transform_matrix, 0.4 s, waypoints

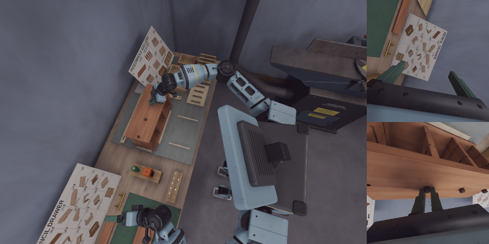R 699 -221 241, 54 31 -79, -50 87 0, 14. L 597 382 342, 84 28 -46, 43 15 89, 110. Base. Camera 338 213 1182, 13 -36 -92, -96 -28 -3
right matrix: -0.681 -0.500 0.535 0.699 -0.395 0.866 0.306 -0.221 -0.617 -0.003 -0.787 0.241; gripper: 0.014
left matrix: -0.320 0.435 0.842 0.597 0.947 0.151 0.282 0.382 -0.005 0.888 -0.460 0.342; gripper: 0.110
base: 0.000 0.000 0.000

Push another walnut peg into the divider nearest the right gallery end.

right matrix: -0.684 -0.499 0.533 0.698 -0.395 0.867 0.305 -0.222 -0.614 -0.002 -0.790 0.243; gripper: 0.029
left matrix: -0.320 0.435 0.842 0.598 0.947 0.151 0.282 0.382 -0.004 0.888 -0.460 0.342
